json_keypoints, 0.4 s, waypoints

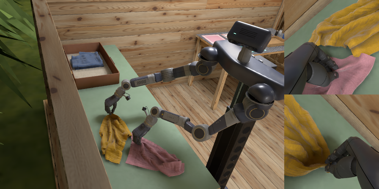R 610 -455 37, 0 -1 -100, 100 10 0, 0, tips 15 37 125, 22 51 126, 4 51 127, -13 47 122, -27 49 109. L 521 -154 26, 0 0 -100, -99 -15 0, 2, tips 15 -34 125, 22 -51 126, 2 -50 125, -13 -48 122, -28 -49 109. Base. Camera 991 843 1165, -35 -74 -58, -93 37 9
{"right": {"points": [609.3, -453.9, 157.2, 599.9, -455.7, 37.2, 619.8, -453.8, 37.3], "thumb": [15.1, 37.1, 125.4], "index": [22.0, 50.7, 125.8], "middle": [3.7, 50.8, 127.4], "ring": [-12.8, 46.9, 122.1], "little": [-27.2, 48.8, 109.5]}, "left": {"points": [520.7, -154.4, 146.4, 510.3, -155.8, 26.4, 531.7, -152.5, 26.5], "thumb": [14.7, -33.9, 124.7], "index": [21.8, -50.9, 125.9], "middle": [2.5, -50.4, 125.2], "ring": [-13.2, -47.9, 121.7], "little": [-27.9, -48.7, 108.7]}, "base": [0.0, 0.0, 0.000]}

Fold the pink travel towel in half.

{"right": {"points": [609.3, -453.8, 157.1, 599.9, -455.5, 37.1, 619.8, -453.6, 37.2], "thumb": [22.3, 86.4, 95.2], "index": [17.6, 23.2, 110.6], "middle": [5.6, 34.0, 117.5], "ring": [-12.7, 47.6, 122.0], "little": [-27.0, 49.6, 109.4]}, "left": {"points": [520.5, -145.7, 152.2, 510.5, -147.9, 32.3, 530.2, -144.7, 32.2], "thumb": [21.7, -82.1, 95.9], "index": [17.3, -22.8, 110.4], "middle": [5.5, -36.9, 117.4], "ring": [-12.8, -47.5, 121.6], "little": [-27.8, -49.2, 109.2]}, "base": [0.0, 0.1, 0.000]}
